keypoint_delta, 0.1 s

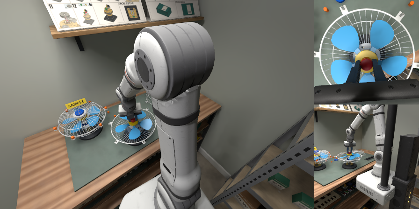R -141 531 459, -3 98 17, 98 -1 18, 27. Base. Camera 707, 0 67 74, 100 0 0

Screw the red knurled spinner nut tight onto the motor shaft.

R500500500488500498512500502 B500500500
